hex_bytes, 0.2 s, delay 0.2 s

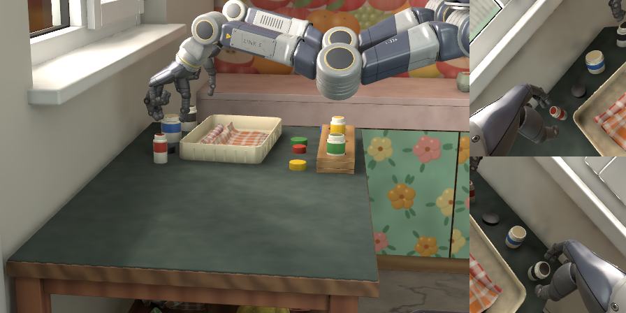R -102 387 2105, 1 100 0, -99 1 -13, 58, tips 15 10 125, 24 83 126, 6 83 125, -10 41 66, -21 39 59. L -148 383 1778, 0 100 0, 91 -1 -41, 46, tips 15 -16 124, 24 -77 125, 6 -77 125, -10 -40 66, -22 -39 60. Base. Camera 1278, 0 26 97, 100 0 0

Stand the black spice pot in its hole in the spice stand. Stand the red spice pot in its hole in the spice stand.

7D884B8398008008006528008008008008008008008008008008008008008008007EB7B584280080080084E800800800800800800800800800800800800800800800800800800
